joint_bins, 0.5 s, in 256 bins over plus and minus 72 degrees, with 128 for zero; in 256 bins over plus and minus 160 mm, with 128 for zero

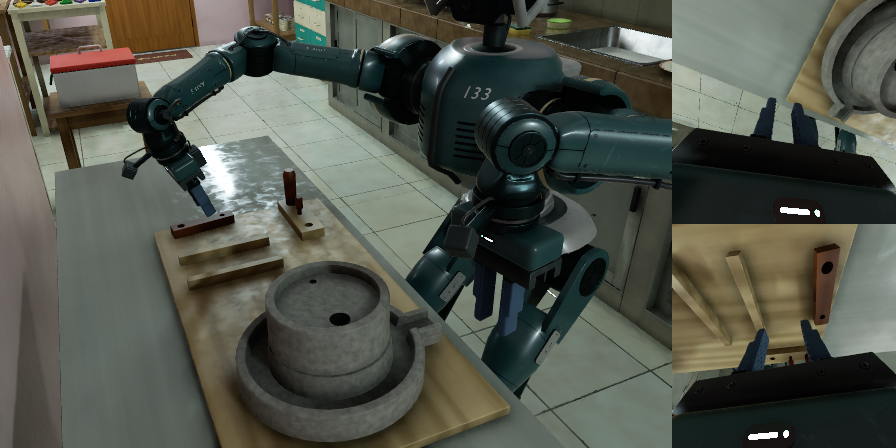R joints 106 39 -116 71 -63 97 -150, 494 -286 108, -34 2 -94, -4 -100 -1, 46. L joints 138 69 -124 100 -73 99 28, 413 397 224, -1 1 -100, 2 -100 -1, 23. Torso joints 259. Base. Camera 840 755 637, -47 -74 -48, -84 54 -3

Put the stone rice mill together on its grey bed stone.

119 131 125 110 125 132 108 107 128 128 128 128 128 128 128 54 128 128 128 128
